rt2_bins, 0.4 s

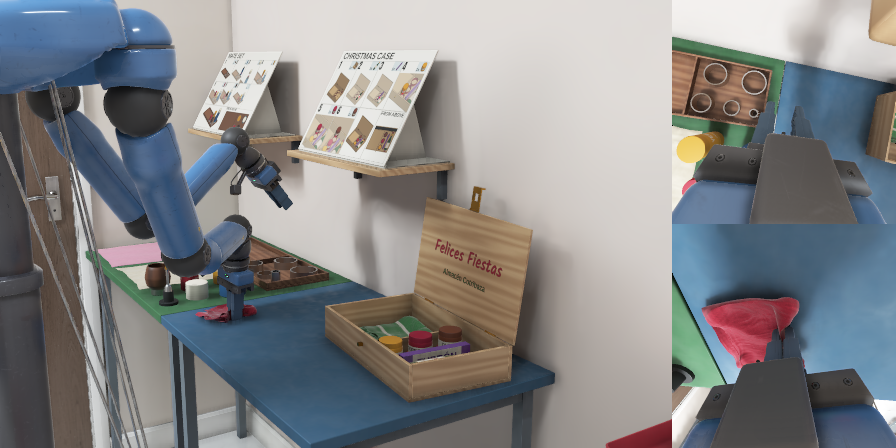R 461 126 14, 0 9 -100, 4 -100 -9, 6. L 686 225 258, 61 -8 -79, -13 -99 0, 26. Base. Camera -522 -1534 662, 61 77 -21, 78 -62 -1

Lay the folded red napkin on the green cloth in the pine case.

0 128 124 135 124 128 128 236 128 128 128 128 128 128 184 128 128 128
